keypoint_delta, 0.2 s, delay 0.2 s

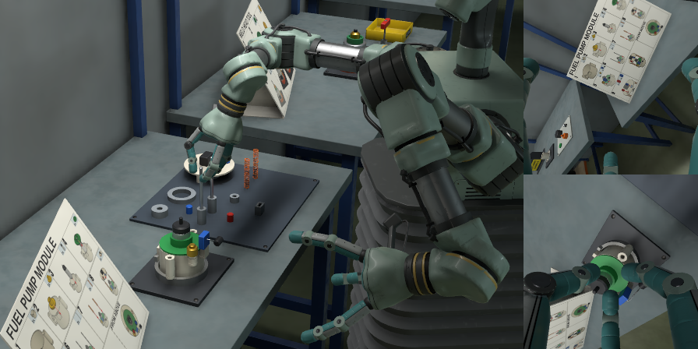R -110 862 1691, -38 92 -10, 89 33 -33, 25, tips 0 -21 147, 18 10 147, -18 10 146. L 96 731 1075, -86 37 36, 50 41 77, 142, tips 0 82 147, 71 -41 147, -71 -41 147. Base. Camera 1062, 1 46 89, 100 -2 0

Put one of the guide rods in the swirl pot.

R494500585499497535492499506t500500500i499500499m500500500 L500500501 B500500500
